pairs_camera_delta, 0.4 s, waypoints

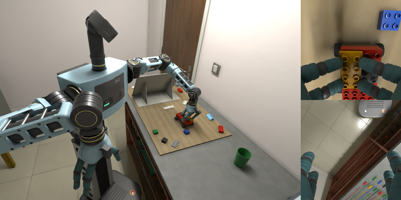R -152 209 501, -4 84 53, 51 -44 74, 112, tips 19 -66 131, 19 66 131, -19 66 131, -19 -66 131. L 286 141 1247, -5 84 53, -89 20 -40, 20, tips 19 18 109, 19 -18 109, -19 -18 109, -19 18 109. Base. Camera 1702, 4 -85 -53

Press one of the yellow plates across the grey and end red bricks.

R: position x=-1 y=+0 z=+0 index index_x=+0 index_y=+0 index_z=+0 middle middle_x=+0 middle_y=+0 middle_z=+0 | L: position x=+0 y=+13 z=+7 grip=-15 thumb thumb_x=+0 thumb_y=-3 thumb_z=-2 index index_x=+0 index_y=+5 index_z=-2 middle middle_x=+0 middle_y=+5 middle_z=-2 ring ring_x=+0 ring_y=-4 ring_z=-2 | base forward=+0 left=+0 turn_left=+0.0
